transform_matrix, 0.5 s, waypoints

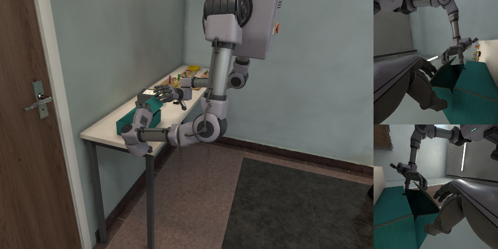R 430 -86 126, 65 73 -22, -41 58 70, 69, tips 15 5 124, 24 89 125, 5 89 125, -15 90 122, -37 88 109. L 416 106 118, 77 -59 -22, 30 65 -70, 70, tips 15 -5 124, 24 -90 126, 5 -89 125, -15 -89 122, -37 -88 109. Base. Camera -170 1006 624, 32 -83 -45, -92 -39 5
right matrix: -0.637 -0.412 0.651 0.430 0.364 0.584 0.726 -0.086 -0.679 0.700 -0.222 0.126; gripper: 0.069; thumb: 0.015 0.005 0.124; index: 0.024 0.089 0.125; middle: 0.005 0.089 0.125; ring: -0.015 0.090 0.122; little: -0.037 0.088 0.109
left matrix: -0.557 0.298 0.775 0.416 -0.480 0.646 -0.594 0.106 -0.678 -0.703 -0.217 0.118; gripper: 0.070; thumb: 0.015 -0.005 0.124; index: 0.024 -0.090 0.126; middle: 0.005 -0.089 0.125; ring: -0.015 -0.089 0.122; little: -0.037 -0.088 0.109
base: 0.000 0.000 0.000

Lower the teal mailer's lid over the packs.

right matrix: -0.766 -0.228 0.601 0.430 0.404 0.556 0.726 -0.089 -0.500 0.799 -0.334 0.136; gripper: 0.044; thumb: 0.015 0.017 0.125; index: 0.023 0.077 0.125; middle: 0.005 0.077 0.125; ring: -0.013 0.077 0.122; little: -0.035 0.078 0.110
left matrix: -0.557 0.297 0.775 0.417 -0.479 0.648 -0.593 0.105 -0.678 -0.701 -0.218 0.118; thumb: 0.015 -0.004 0.124; index: 0.024 -0.087 0.126; middle: 0.005 -0.090 0.125; little: -0.036 -0.089 0.109
